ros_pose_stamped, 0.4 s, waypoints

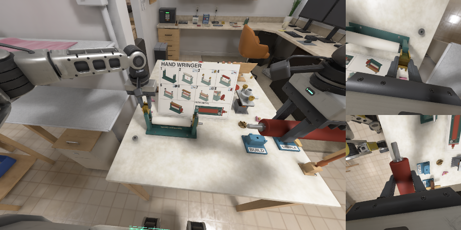R 302 -244 309, 0 0 -100, 100 -3 0, 41. L 498 153 175, 1 0 -100, 2 100 0, 25. Base. Head 4 48. Camera 119 5 540, 67 5 -74, 7 -100 0
right_pose: {position: {x: 0.3022, y: -0.2440, z: 0.3089}, orientation: {x: -0.716, y: -0.698, z: 0.002, w: 0.001}}
right_gripper: {position: 0.0412}
left_pose: {position: {x: 0.4977, y: 0.1534, z: 0.1748}, orientation: {x: 0.011, y: 1.000, z: 0.000, w: 0.003}}
left_gripper: {position: 0.0245}
base: {forward: 0.0000, left: 0.0000, turn_left: 0.000}
head: {pan: 0.071, tilt: 0.837}

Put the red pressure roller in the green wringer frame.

right_pose: {position: {x: 0.3016, y: -0.2441, z: 0.3102}, orientation: {x: -0.716, y: -0.698, z: 0.004, w: -0.002}}
right_gripper: {position: 0.0308}
left_pose: {position: {x: 0.4968, y: 0.1533, z: 0.1562}, orientation: {x: 0.011, y: 1.000, z: 0.000, w: 0.001}}
left_gripper: {position: 0.0005}
base: {forward: 0.0001, left: 0.0000, turn_left: 0.000}
